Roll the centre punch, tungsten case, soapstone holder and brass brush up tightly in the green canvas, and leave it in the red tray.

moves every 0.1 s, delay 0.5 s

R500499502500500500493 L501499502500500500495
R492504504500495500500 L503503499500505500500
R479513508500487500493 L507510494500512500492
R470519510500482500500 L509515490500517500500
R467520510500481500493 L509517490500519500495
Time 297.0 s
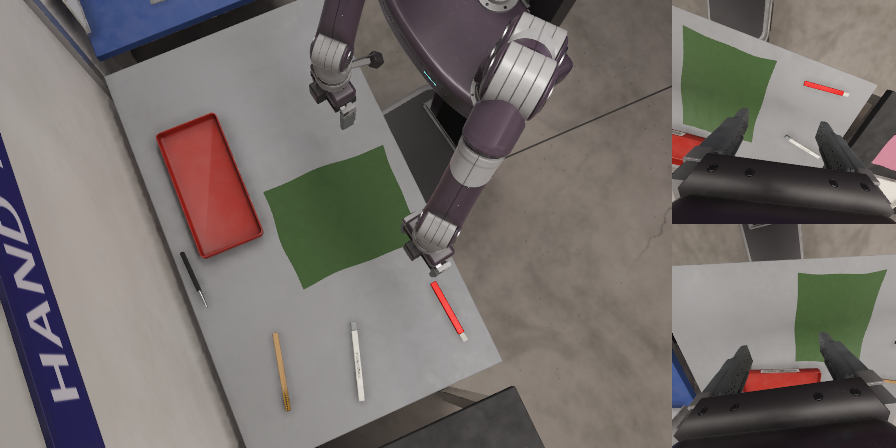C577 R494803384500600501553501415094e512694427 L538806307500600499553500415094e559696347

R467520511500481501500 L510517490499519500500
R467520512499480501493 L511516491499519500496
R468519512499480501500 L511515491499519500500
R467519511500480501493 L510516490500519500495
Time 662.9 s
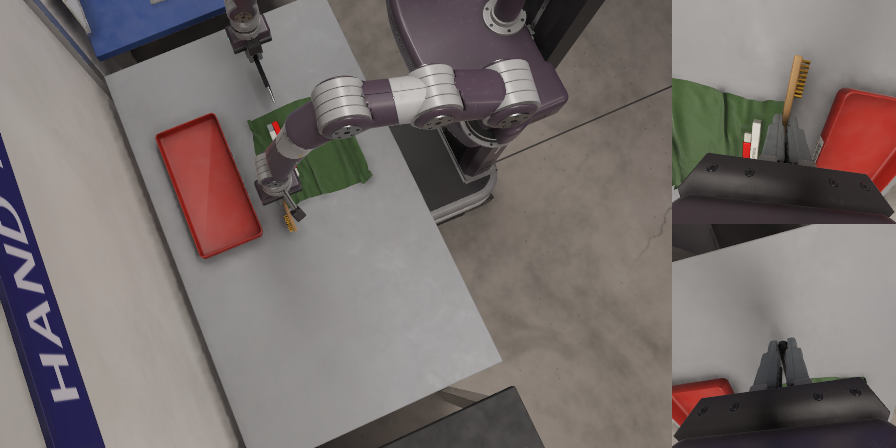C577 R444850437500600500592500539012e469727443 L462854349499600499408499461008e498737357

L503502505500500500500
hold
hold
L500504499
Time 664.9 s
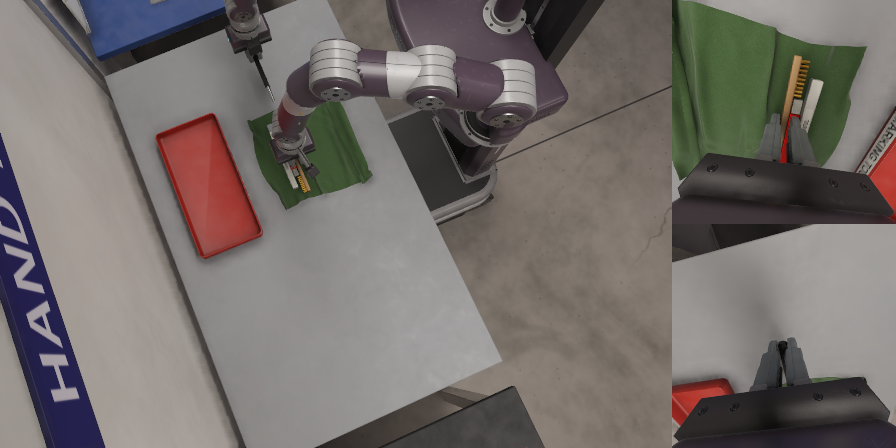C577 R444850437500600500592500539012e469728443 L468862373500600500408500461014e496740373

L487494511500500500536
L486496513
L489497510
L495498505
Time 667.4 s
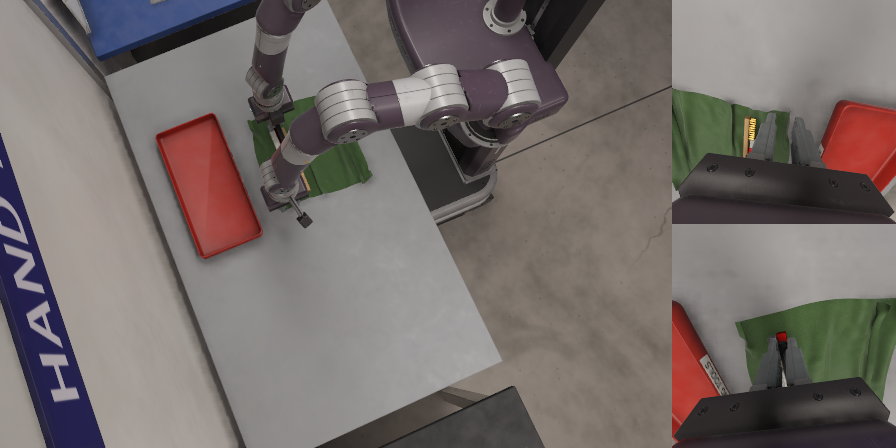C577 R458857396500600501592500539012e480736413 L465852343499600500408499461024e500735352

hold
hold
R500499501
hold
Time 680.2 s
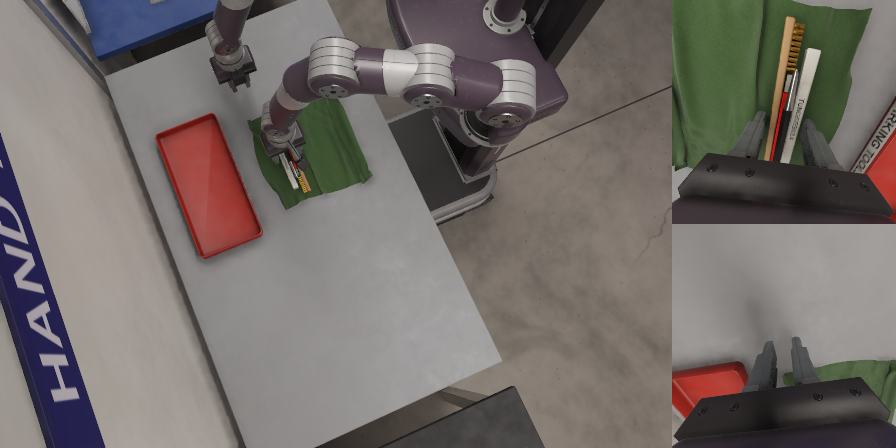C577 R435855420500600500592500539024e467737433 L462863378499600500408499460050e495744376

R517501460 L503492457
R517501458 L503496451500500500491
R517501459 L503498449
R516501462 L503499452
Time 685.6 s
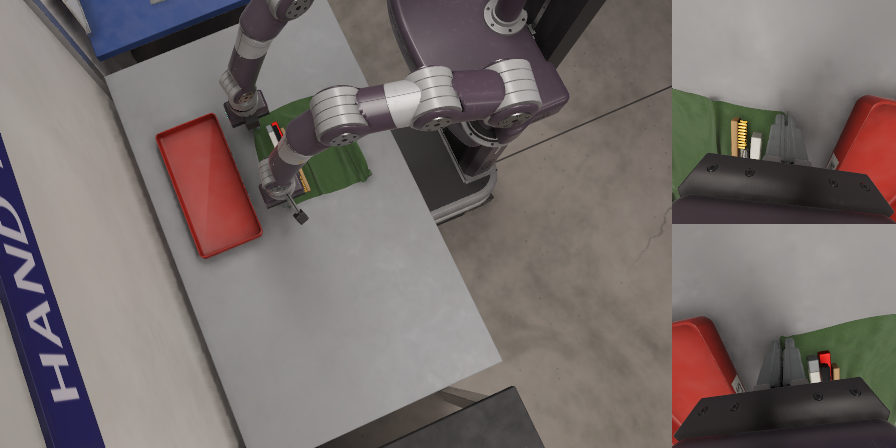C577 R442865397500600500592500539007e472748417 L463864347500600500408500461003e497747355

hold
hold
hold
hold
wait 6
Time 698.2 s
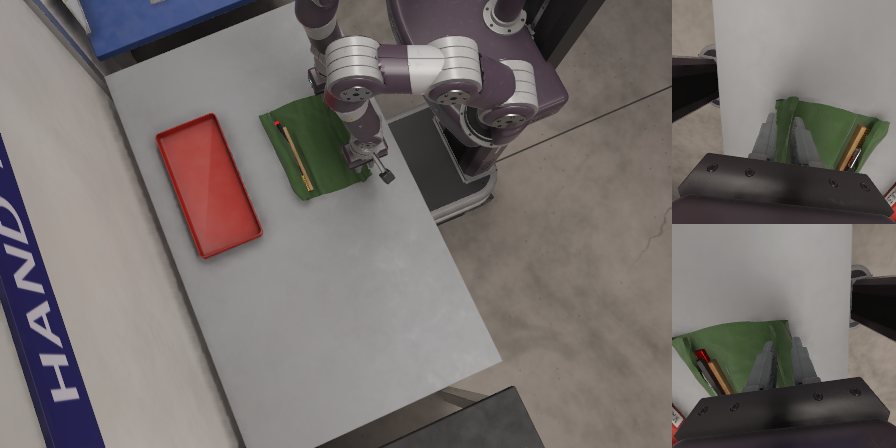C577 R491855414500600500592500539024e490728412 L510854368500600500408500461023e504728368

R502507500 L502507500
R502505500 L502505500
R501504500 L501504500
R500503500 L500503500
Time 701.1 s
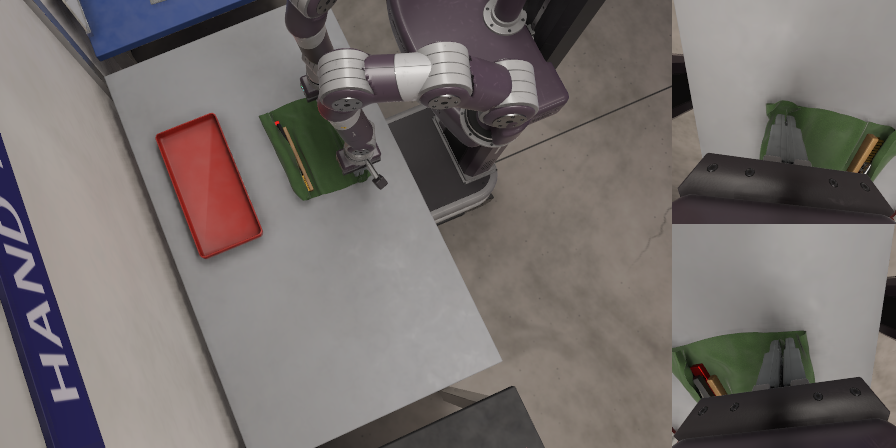C577 R486864414500600500592500539008e485737412 L506864368499600500408499461002e500738367

hold
hold
hold
hold
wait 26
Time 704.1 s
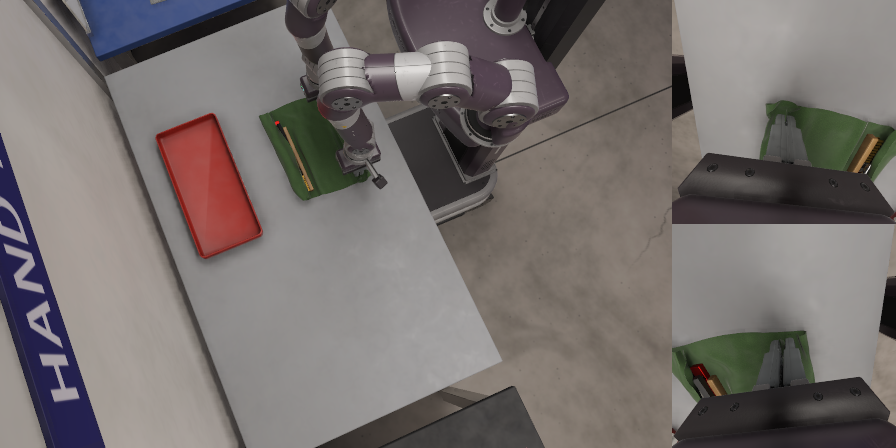C577 R486864414500600500592500539008e485737412 L506864368500600500408499461002e500738368

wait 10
R502495501 L501495500
R503490501 L501490501
R505485502 L504485502
R507482503 L507482503
R508479503 L508478503
R507477503 L508476503
R506475502 L507474503
R505476502 L506474503
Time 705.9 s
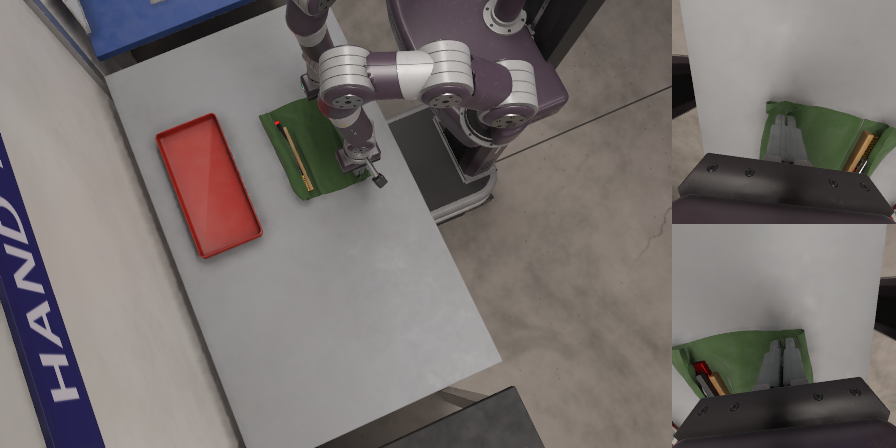C577 R486862414500600500592500539008e485735412 L506862368499600500408499461002e500736368

R504484502 L504483502
hold
L501499500
hold
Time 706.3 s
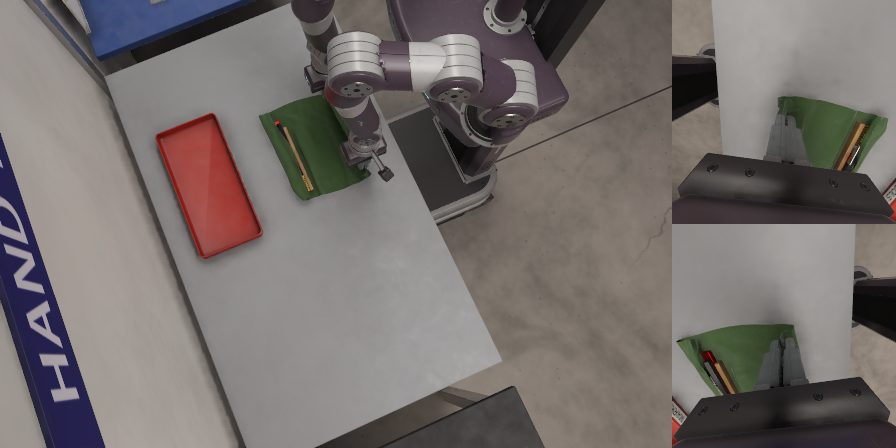C577 R489853415500600500592500539008e489727414 L509852369499600499408499461002e504727369

hold
hold
R508506503e501500500 L508507503e492509501
R515513506e500515494 L514515505
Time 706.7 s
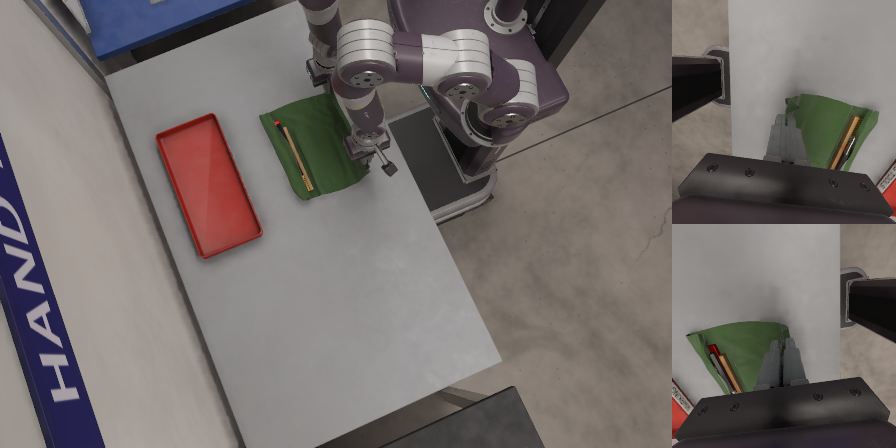C577 R491847416500600500592500539008e491720416 L511847370499600499408499461002e508720370

R517518508e498519489 L516519506
R516517508 L515518505
R513516506 L513516504
R511515505 L512515504
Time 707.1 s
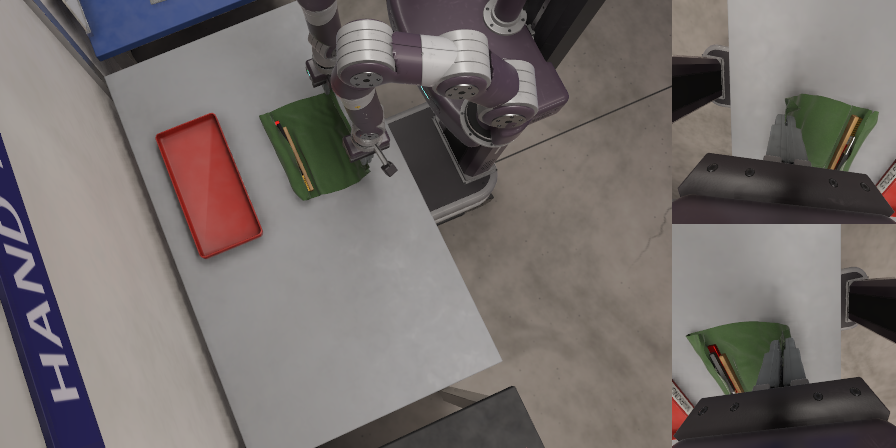C577 R490848416500600500592500539008e491720416 L510847370500600499408499461002e508720370

R510515505 L510515503
R509513504 L509514503
R505508503 L505509502
R502503502
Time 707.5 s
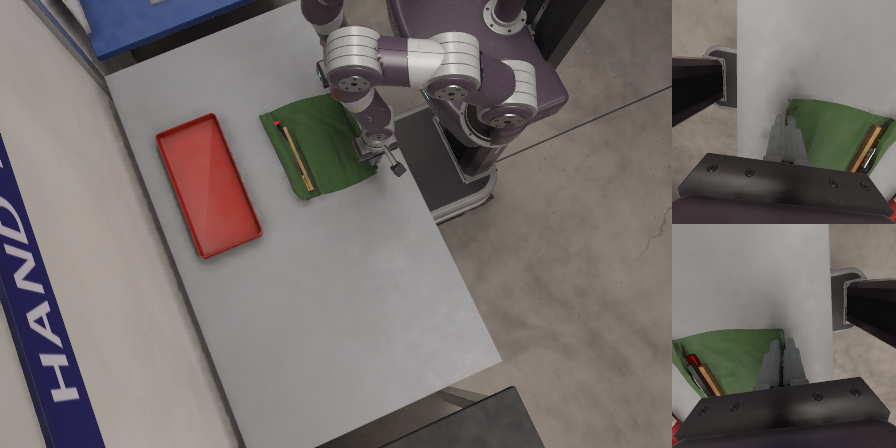C577 R496854418500600501592500539008e491727413 L516854372500600499408499461002e503728372

R501500501
hold
L502499500
R505500502 L506500502
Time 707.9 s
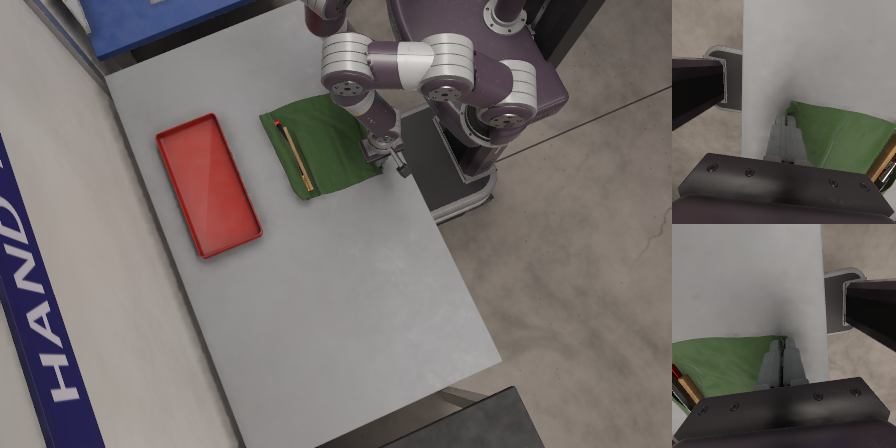C577 R500861420500600500592500539008e491735410 L520861373500600500408499461002e501736374

R509501503 L510501504
R511502504 L512502505
R510502504 L511502504
R507501503 L507501503
hold
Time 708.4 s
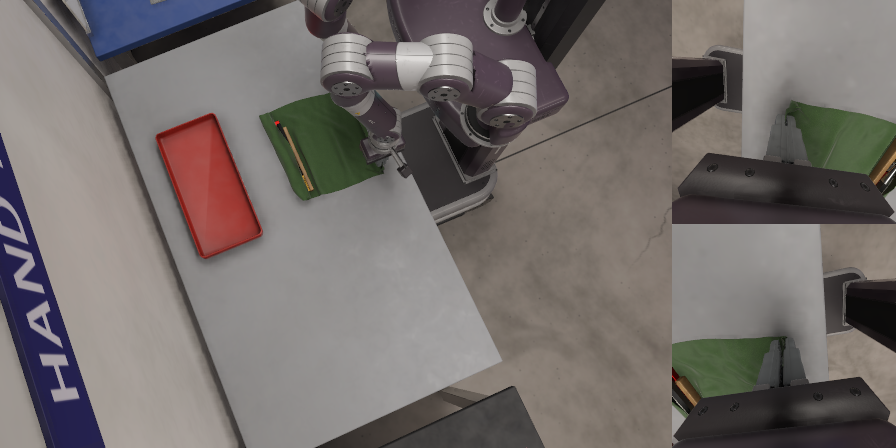C577 R501861420500600500592500539008e491736410 L520861373499600500408499461002e501738374

hold
R500499500
L501499500
hold
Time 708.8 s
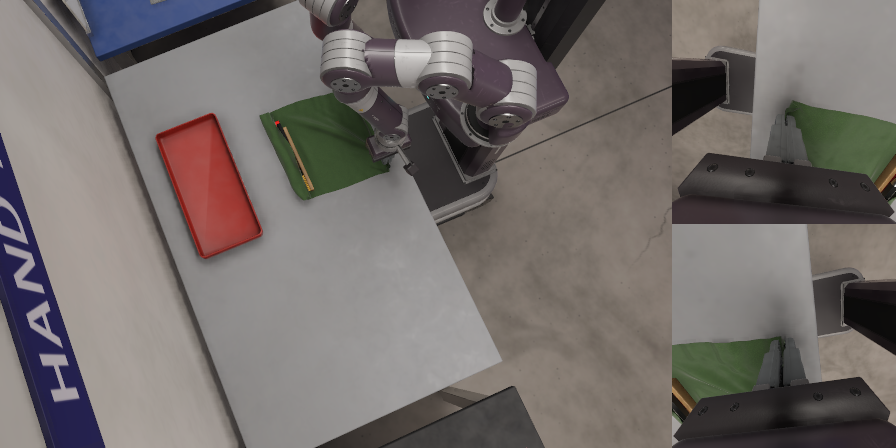C577 R504862421500600500592500539008e493738408 L524862375500600500408499461002e501740377

hold
hold
R494486498 L494487498
R487472495 L488473495
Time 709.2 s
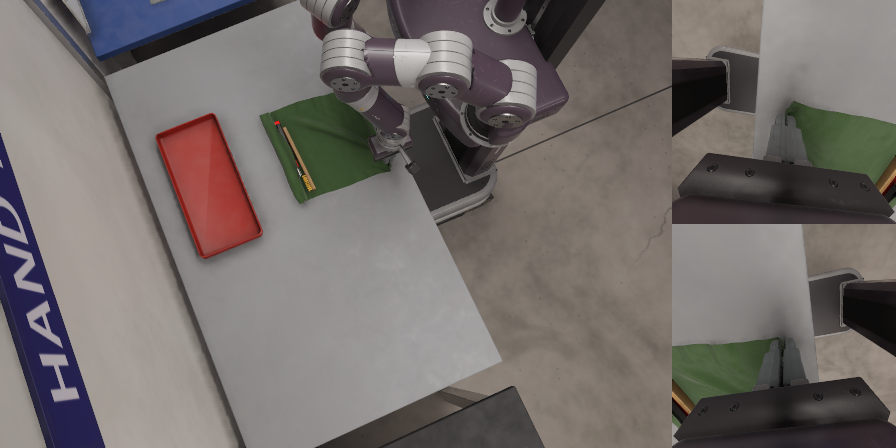C577 R505862422500600500592500539008e493738408 L525862375500600500408499461002e501740378

R483461493 L484461493
R482457493 L482457493
R480455492 L480455492
R478457491 L478456491
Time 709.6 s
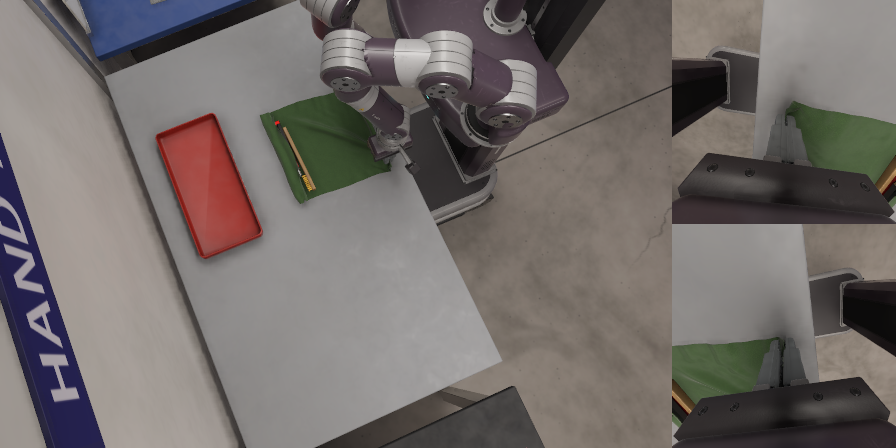C577 R505862422500600500592500539008e493738408 L525862375499600500408499461002e501740378

R473460489 L473460489
R469464487 L468464488
R465468486 L465467486
R462471486 L463471485500499500500
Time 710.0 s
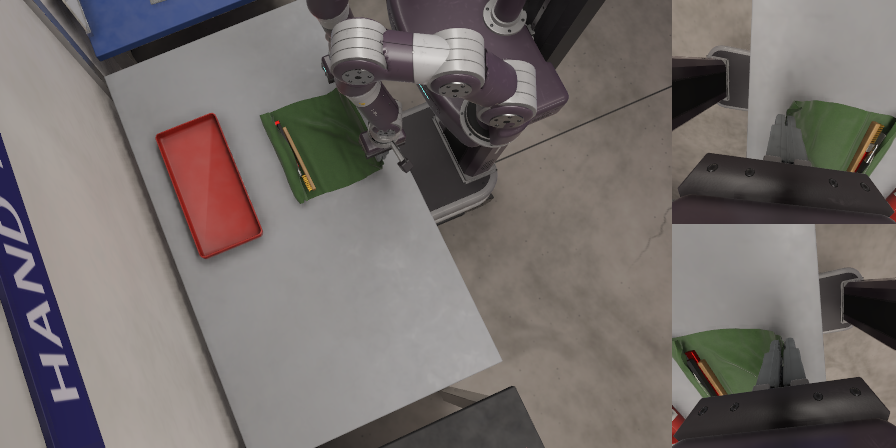C577 R498848419500600500592500539008e494721415 L518848373499600500408499461002e506723373

R459477484 L459477483
R457483483 L457482482500500500500
R456488482 L455488482
R455492482 L455492482
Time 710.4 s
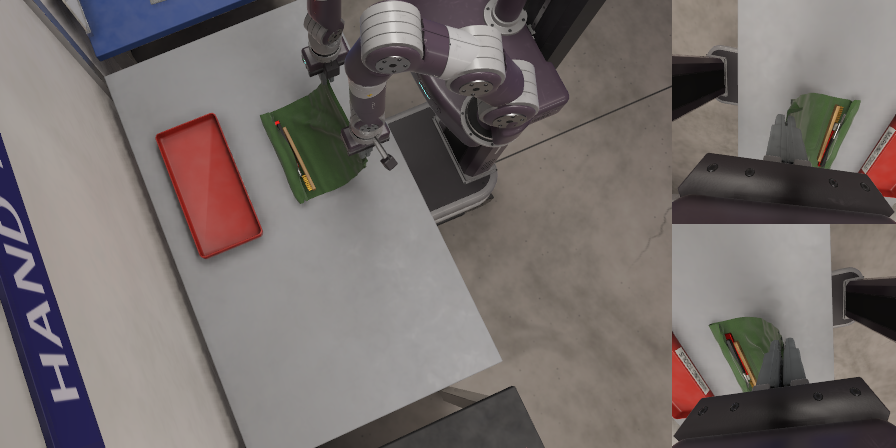C577 R489833415500600500592500539008e497706424 L509833369499600500408499461002e517705369

R455499482 L456499482
R456506483 L456506482
R457513483 L456512482
R458517483 L457517482
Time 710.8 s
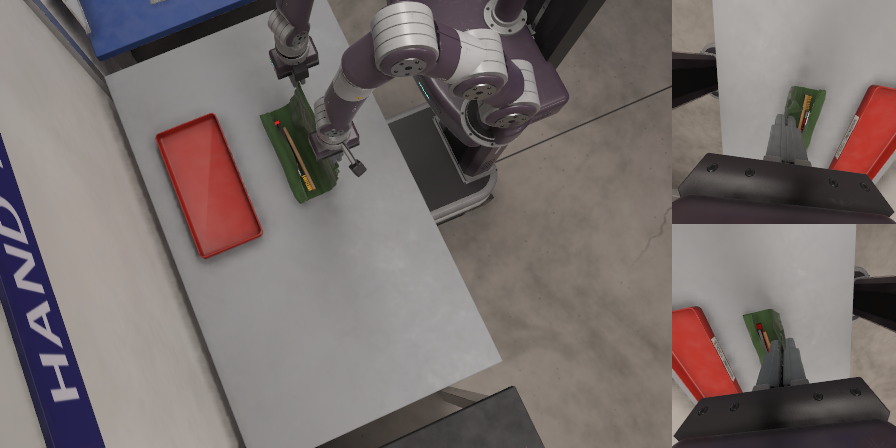C577 R473823408500600500592500539008e495703427 L493822362500600500408500461002e520701365

R461523484 L460523484
R464528485 L464528485
R468533487499500502500 L467533487499500503500
R471536488499500504500 L470537488499500504500
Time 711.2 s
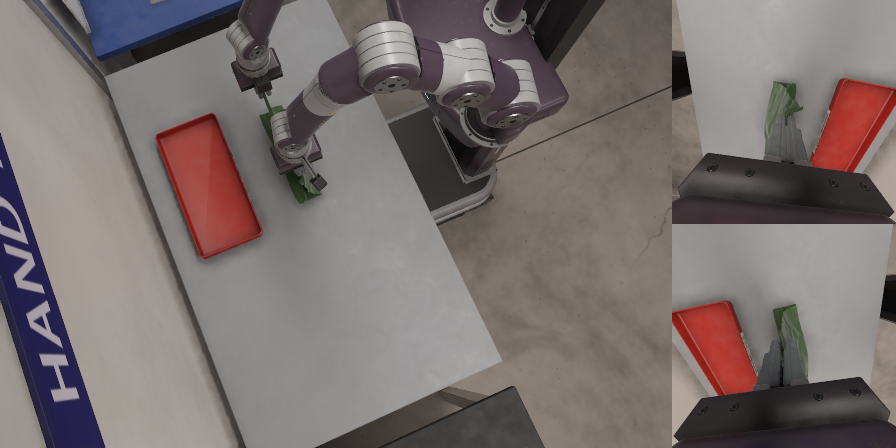C577 R452822400501600501592499539008e487710424 L472821353500600500408500461002e514708361

R475540490498500505500 L475541490498500506500
R479540492497500507500 L480542492497500508500
R485534494497500507500 L484534494496500509500
R489524496497500507500 L489524496497500508500
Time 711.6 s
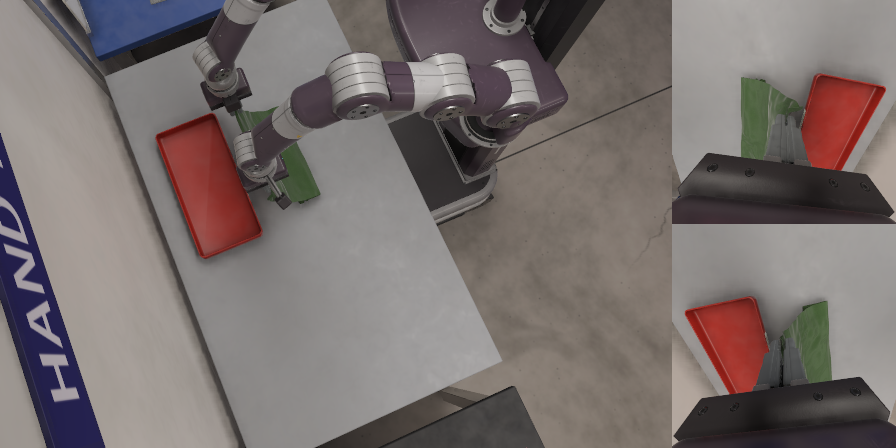C577 R435831393501600501592499539008e477725420 L455829346501600500408501461002e504724357

R494512498 L494512499498500505500
R499504500499500503500
R501499500
hold
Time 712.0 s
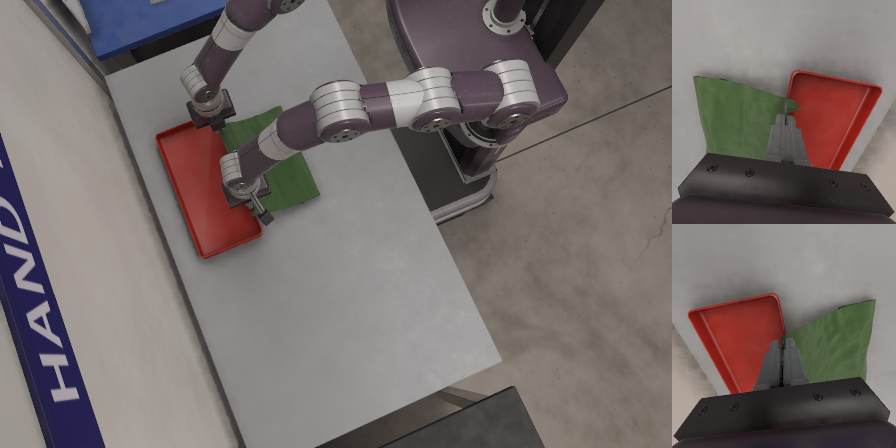C577 R424847388496600499592504539008e470744417 L444846341495600498408494461002e497742354

hold
hold
hold
R499500500499500501500 L500500500500500501500
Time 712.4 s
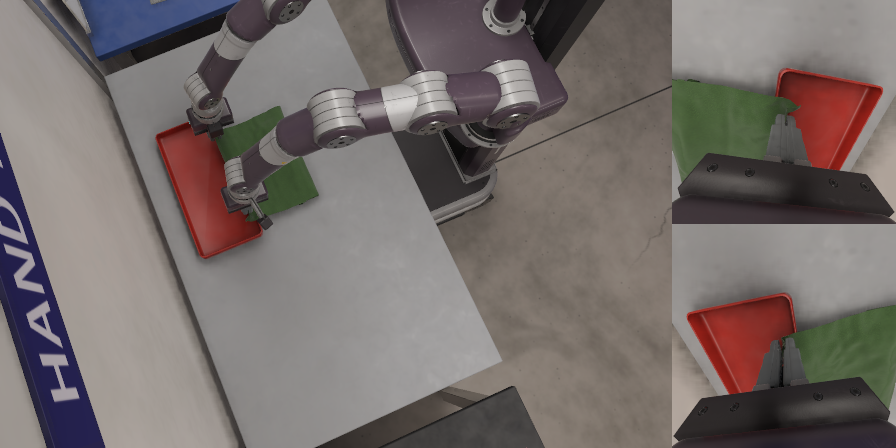C577 R420854387490599496592510539008e470749417 L440852340488599495409487461002e496747354

R497501499499500502500 L498500499499500502500
R496501498499500502500 L498501499
R495500498499500502500 L498501500499500501500
R497499499499500502500 L499500500
hold
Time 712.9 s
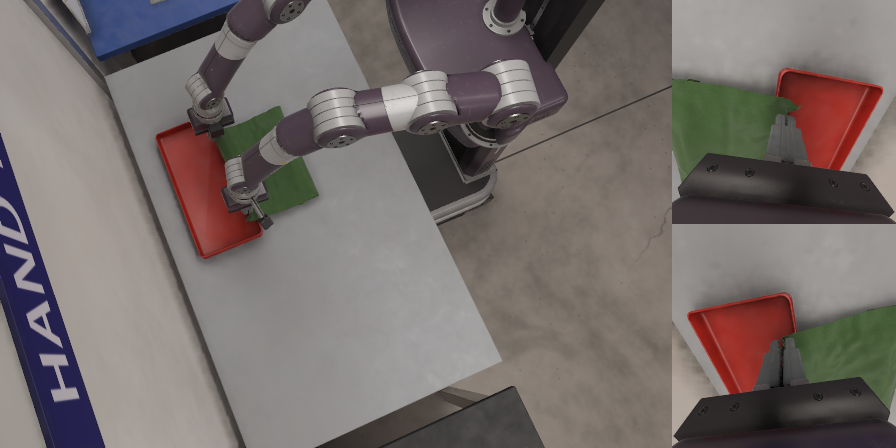C577 R420854387490599496591511539008e470749416 L440852340488599495409487461002e496747354

hold
hold
hold
hold
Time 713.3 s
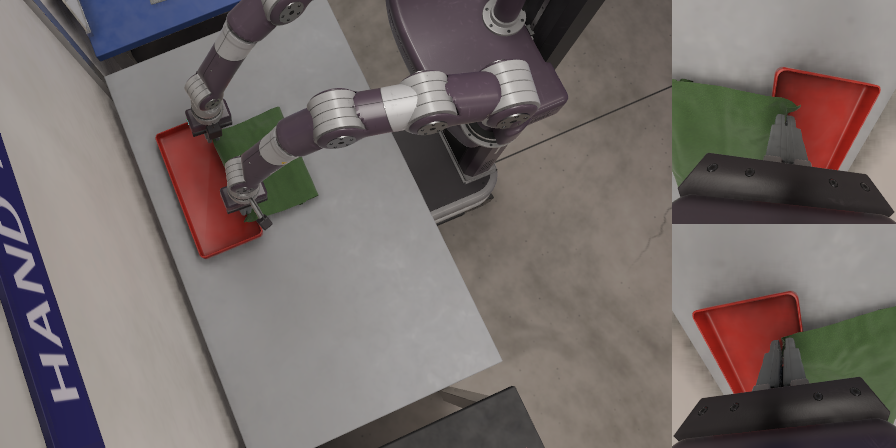C577 R418854386487599495591514539008e470750417 L439853340486599494409485462002e496748354

hold
hold
hold
hold
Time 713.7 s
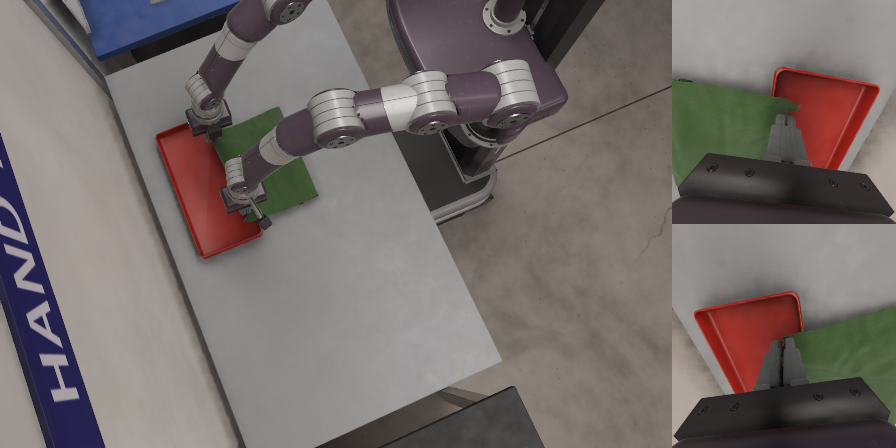C577 R418854386486599494591515539008e470750417 L439853340486599494409484462002e496748354

hold
hold
hold
hold
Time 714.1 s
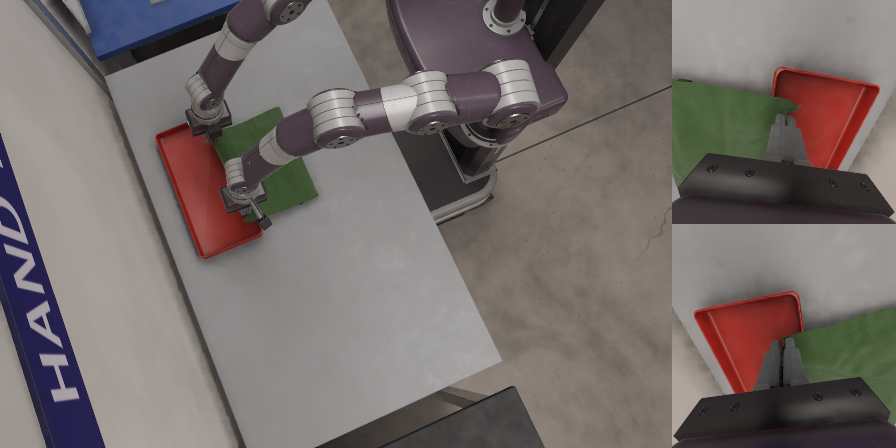C577 R418854386486599494591515539008e470750417 L439853340486599494409484462002e496748354

hold
hold
hold
hold
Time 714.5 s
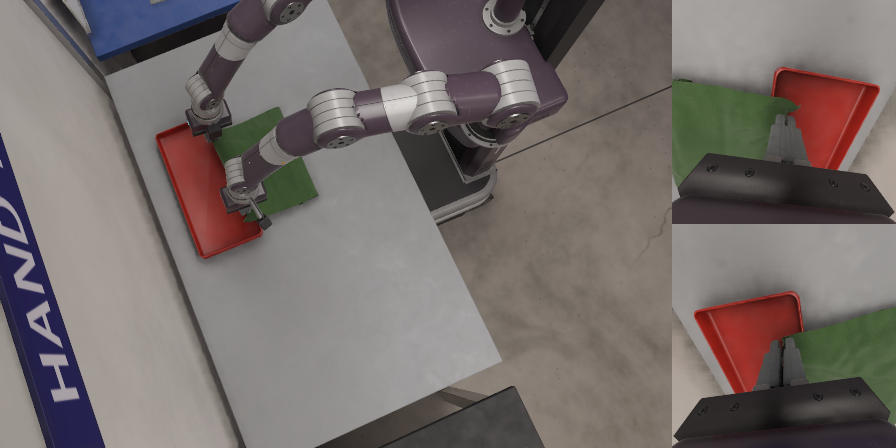C577 R418854386486599494591515539008e470750417 L439853340486599494409484462002e496748354

R499500500500500501500 L500500500500500501500
R498500499499500502500 L499500499500500502500
R497500498499500502500 L498500499499500502500
R497500499499500502500 L498500499499500502500
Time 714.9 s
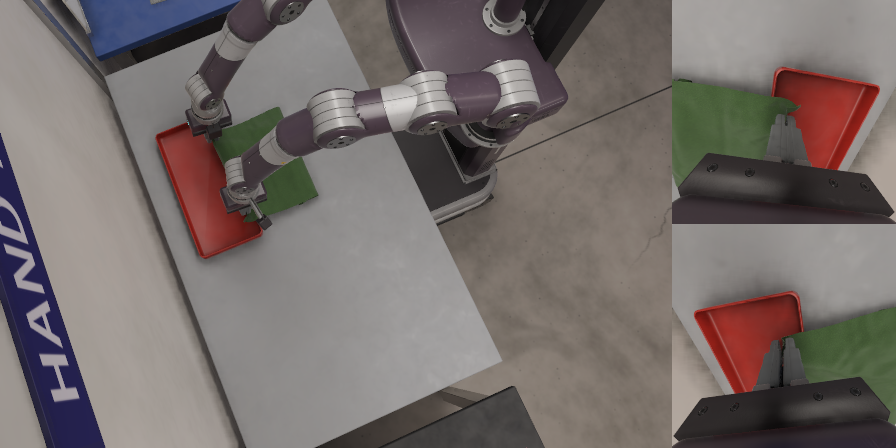C577 R418854386486599494591515539008e470750417 L439853340486599494409484462002e496748354

hold
R501500501500500501500
R501499500
hold
hold
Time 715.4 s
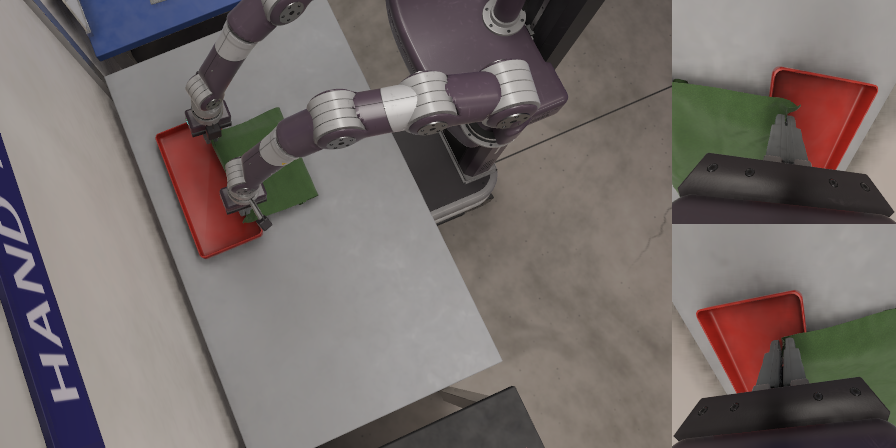C577 R417855385485599494591517539008e470751416 L438853340484598493409483462002e496748354

hold
hold
L501498500
hold
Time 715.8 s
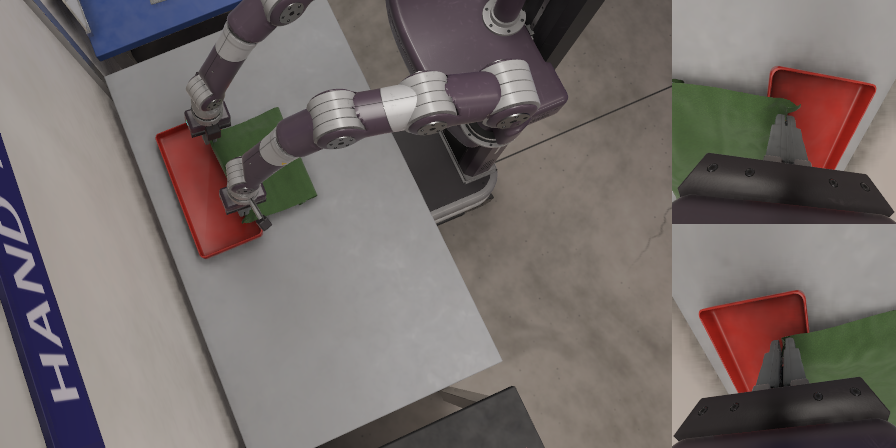C577 R417855385483598493590518539008e470751416 L438854339483598493409482462002e496749354

hold
hold
hold
hold
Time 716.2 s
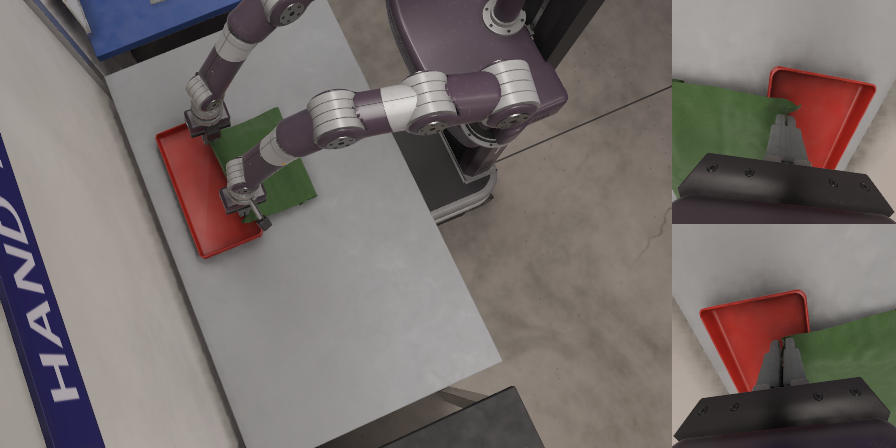C577 R416855385483598493590518539008e470751416 L438854339483598493409482462002e496749354

hold
hold
hold
hold
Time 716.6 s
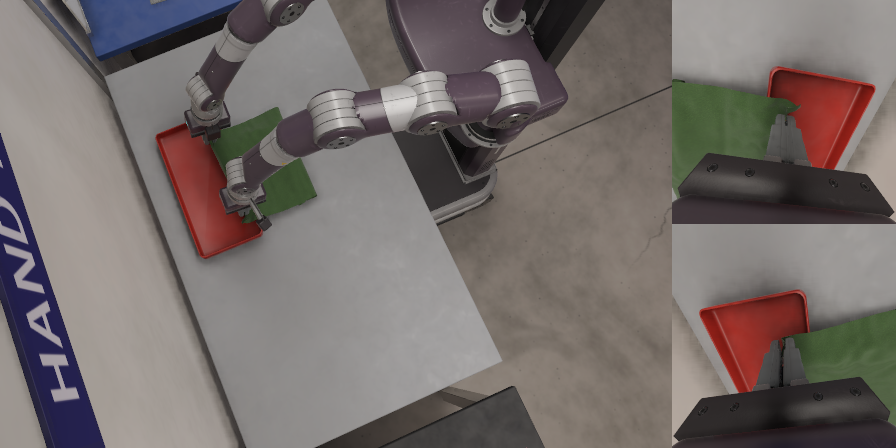C577 R416855385483598493590518539008e470751416 L438853339483598493409482462002e496749354

hold
hold
hold
R512498505501500497500 L510498504501500497500
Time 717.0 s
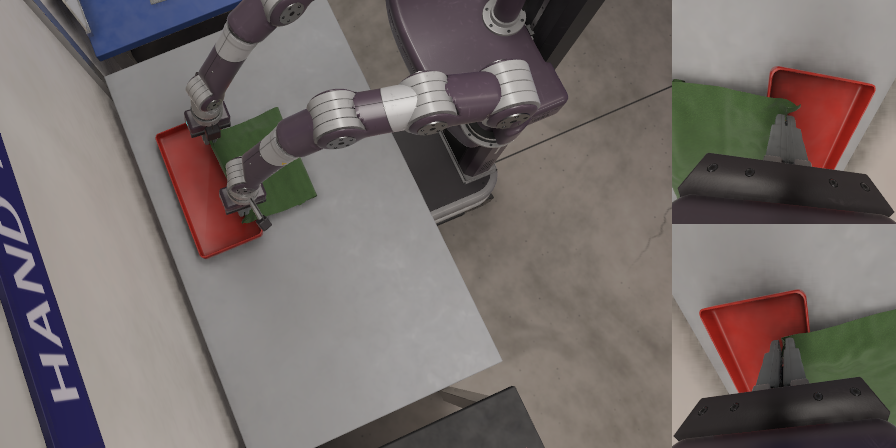C577 R416855385483598493590518539008e470751416 L438854339483598493409482462002e496749354

R522497509502500494500 L519496508503500494500
R526495511503500493500 L523495510504500492500
R526497511503500492500 L522496509503500491500
R523501510503500493500 L519502508503500492500
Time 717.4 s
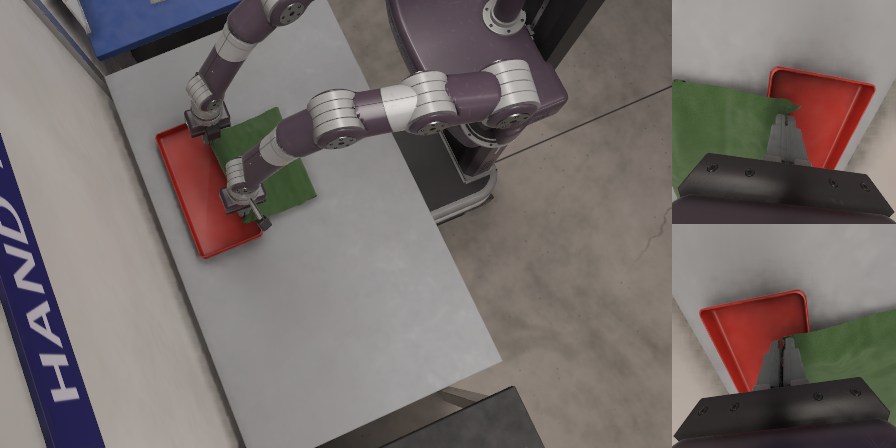C577 R416855385483598493590518539008e470751416 L438854339483598493409482462002e496749354

R519506508503500494500 L514508506502500495500
R515511506502500495500 L511512504501500497500
R511513504501500496510 L509511503501500498516
R507509503501500498500 L506507502
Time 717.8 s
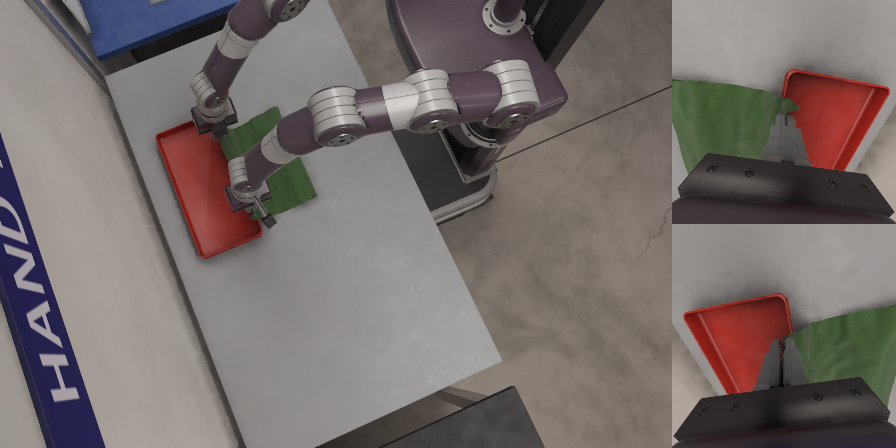C577 R423854388490599496591511539008e470747417 L443853342490599496408489461002e497746355

hold
hold
R501499501
hold
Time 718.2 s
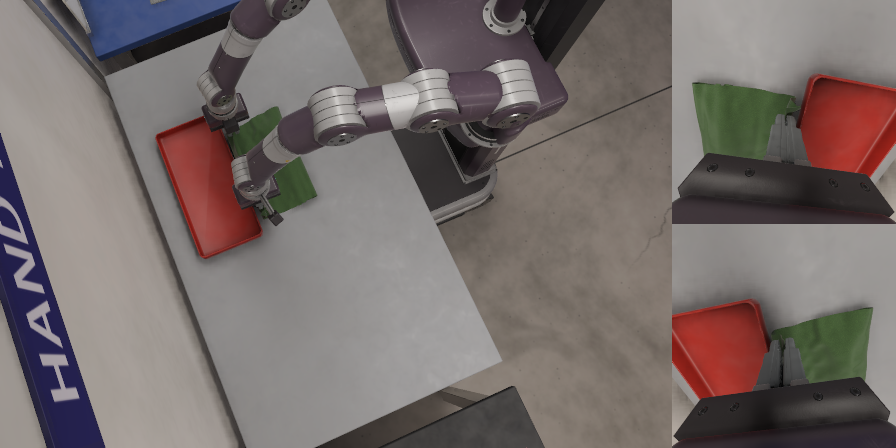C577 R431857391498600499592502539008e471747416 L449856344498600499408498461002e496747355

hold
hold
R502487502 L504486504
R504476507 L509474509
R510472520 L520473521
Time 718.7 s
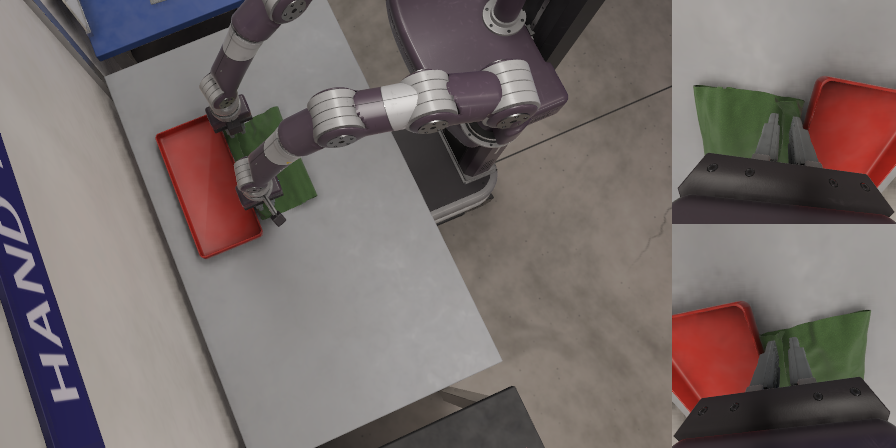C577 R433859392500600500592500539018e471748416 L451858345499600500408499461018e496748355

R517479535500500500503 L532481533500500499509
R520486544 L538488541
R521493547 L539493542500500499514
R521498547 L539498542
R521500546501500500503 L539501542500500499515
